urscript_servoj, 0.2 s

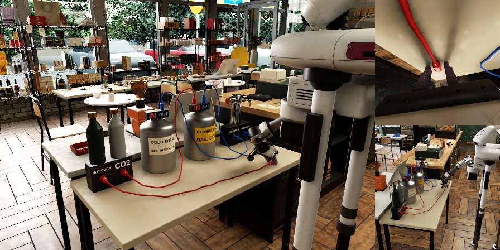R joints 85 101 -121 122 -128 85 -41, 562 -344 17, -1 -64 -77, 100 -3 1, 32. Torso joints 574. Base. Camera -198 815 614, 75 -60 -29, -63 -78 -1
servoj([1.4838, 1.7637, -2.1189, 2.1359, -2.2358, 1.4876, -0.7189])
rq_move(182)
set_torso([0.574])
set_base([0.000, 0.000, 0.0000])

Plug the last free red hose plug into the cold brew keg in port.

servoj([1.4848, 1.7643, -2.1188, 2.1364, -2.2359, 1.4869, -0.7195])
rq_move(255)
